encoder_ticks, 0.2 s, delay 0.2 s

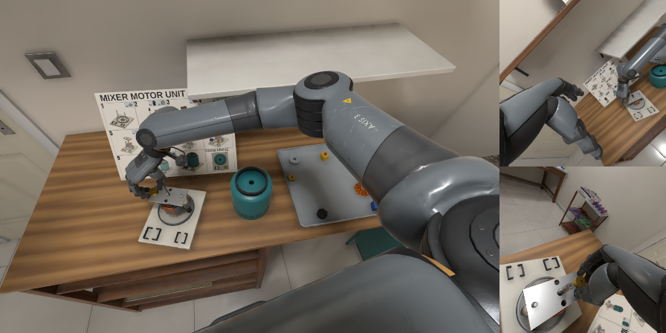R joints 76 25 -85 80 107 -44 -42, 527 127 1026, 0 0 -100, -16 99 0, 19, tips 15 28 123, 25 66 125, 6 62 123, -13 41 57. L joints 16 89 43 124 110 -104 25, 390 329 1486, 0 1 -100, -94 34 0, 96, tips 17 13 122, 29 -106 123, 6 -107 125, -18 -107 121. Torso joints 843. Base. Head -20 54. Camera 120 -24 1589, 56 -20 -80, -34 -94 0
2918,2334,1080,2956,3267,1552,1566,19,15,28,123,25,66,125,6,62,123,-13,41,57,2230,3055,2539,3461,3296,870,2335,96,17,13,122,29,-106,123,6,-107,125,-18,-107,121,843,0,0,2048,1824,2657

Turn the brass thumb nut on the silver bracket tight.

2902,2195,1186,2717,3345,1274,1174,18,17,29,123,25,63,125,6,63,124,-13,40,67,2230,3055,2539,3460,3296,870,2334,96,17,13,122,29,-106,123,6,-107,125,-18,-107,121,843,0,0,2048,1824,2657
